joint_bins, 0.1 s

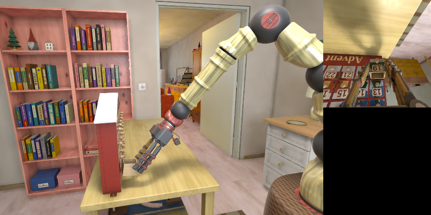R joints 38 12 24 104 80 31 -116, 625 -280 94, 68 11 -72, -16 99 0, 49. Torso joints 61. Base. Camera 650 369 448, -19 -96 -19, -98 20 -2

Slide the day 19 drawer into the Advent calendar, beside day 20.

128 129 128 127 128 128 128 84 128 128 128 128
